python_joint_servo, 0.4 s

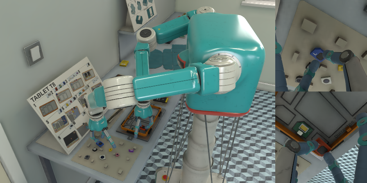R joints 84 -4 -95 77 82 -69 -61, 303 119 51, 0 0 -100, -94 33 0, 17, tips 0 -16 122, 75 0 122, 0 15 122, -75 0 122. L joints 83 40 -110 81 -83 52 -69, 490 210 36, -1 0 -100, -55 -83 1, 12, tips 0 13 123, 92 0 112, 0 -13 123, -96 0 109. Torso joints 510. Base. Camera 195 958 837, 13 -81 -57, -99 -15 -1
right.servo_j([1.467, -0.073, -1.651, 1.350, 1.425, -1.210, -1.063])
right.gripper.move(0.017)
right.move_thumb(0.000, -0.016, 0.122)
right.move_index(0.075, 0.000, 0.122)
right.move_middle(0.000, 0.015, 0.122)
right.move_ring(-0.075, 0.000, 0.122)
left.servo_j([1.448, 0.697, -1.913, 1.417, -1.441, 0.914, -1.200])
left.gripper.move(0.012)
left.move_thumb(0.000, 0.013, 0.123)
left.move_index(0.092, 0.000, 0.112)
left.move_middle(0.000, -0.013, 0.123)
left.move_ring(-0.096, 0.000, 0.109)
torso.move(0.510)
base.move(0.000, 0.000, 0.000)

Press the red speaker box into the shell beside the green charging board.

right.servo_j([1.456, -0.091, -1.662, 1.324, 1.413, -1.199, -1.098])
right.gripper.move(0.002)
right.move_thumb(0.000, -0.008, 0.118)
right.move_middle(0.000, 0.003, 0.116)
left.gripper.move(0.013)
left.move_index(0.096, 0.000, 0.108)
left.move_ring(-0.096, 0.000, 0.108)
